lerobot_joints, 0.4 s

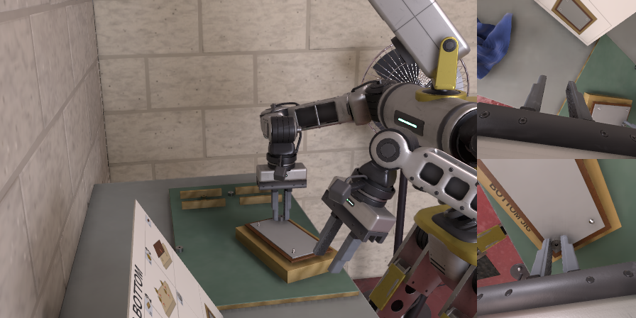R joints 70 37 -73 119 -102 102 -5, 361 -111 68, 0 0 -100, 99 -11 0, 15. L joints 45 73 -27 128 -99 89 63, 404 281 165, 39 -17 -90, 23 -93 28, 33. Torso joints 349. Base. Camera 718 1004 585, -21 -93 -31, -97 23 -2
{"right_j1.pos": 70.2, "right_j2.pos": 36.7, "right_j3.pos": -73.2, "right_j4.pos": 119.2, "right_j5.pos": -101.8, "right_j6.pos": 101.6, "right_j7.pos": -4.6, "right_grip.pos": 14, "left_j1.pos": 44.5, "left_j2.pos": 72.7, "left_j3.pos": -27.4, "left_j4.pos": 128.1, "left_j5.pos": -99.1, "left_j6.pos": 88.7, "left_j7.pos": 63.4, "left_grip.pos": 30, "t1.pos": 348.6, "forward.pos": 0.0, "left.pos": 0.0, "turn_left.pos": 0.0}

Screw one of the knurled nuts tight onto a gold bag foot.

{"right_j1.pos": 71.0, "right_j2.pos": 37.2, "right_j3.pos": -74.3, "right_j4.pos": 119.0, "right_j5.pos": -101.1, "right_j6.pos": 100.4, "right_j7.pos": 47.1, "right_grip.pos": 0, "left_j1.pos": 44.5, "left_j2.pos": 72.7, "left_j3.pos": -27.4, "left_j4.pos": 128.0, "left_j5.pos": -99.1, "left_j6.pos": 88.7, "left_j7.pos": 63.4, "left_grip.pos": 30, "t1.pos": 348.8, "forward.pos": 0.0, "left.pos": 0.0, "turn_left.pos": 0.0}
